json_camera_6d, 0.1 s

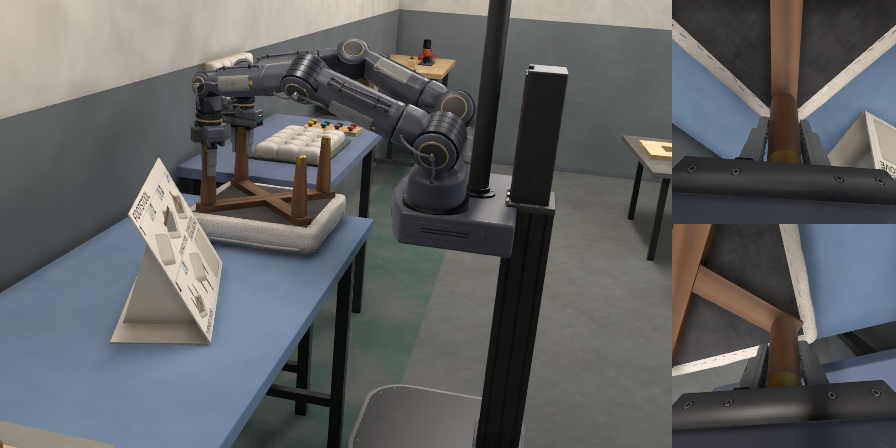R -274 -219 2291, -6 94 33, -91 -18 36, 34. L -333 -143 2060, -6 95 32, 46 31 -83, 34. Base. Camera 734, 6 -95 -32
{"right": {"position": [-0.274, -0.219, 2.291], "rotation": [-0.401, 0.277, -0.873, -0.914, -0.185, 0.361], "gripper": 0.034}, "left": {"position": [-0.333, -0.143, 2.060], "rotation": [0.886, -0.095, 0.454, 0.460, 0.308, -0.833], "gripper": 0.034}, "base": [0.000, 0.000, 0.000]}

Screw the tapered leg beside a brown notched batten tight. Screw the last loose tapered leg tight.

{"right": {"position": [-0.274, -0.218, 2.289], "rotation": [-0.793, 0.148, -0.590, -0.605, -0.294, 0.740], "gripper": 0.018}, "left": {"position": [-0.333, -0.142, 2.061], "rotation": [0.998, 0.067, -0.007, -0.028, 0.316, -0.948], "gripper": 0.019}, "base": [0.000, 0.000, 0.000]}
